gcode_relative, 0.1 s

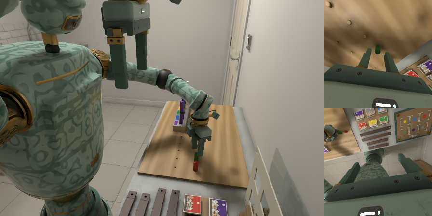R 378 -164 477, 0 0 -100, 0 -100 0, 110. L 511 165 69, 0 0 -100, 51 -86 0, 38. Base. Camera 512 -542 590, -18 88 -43, 98 20 -1

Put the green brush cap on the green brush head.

T2 G91 G1 X-0.1 Y-0.6 Z-5.7
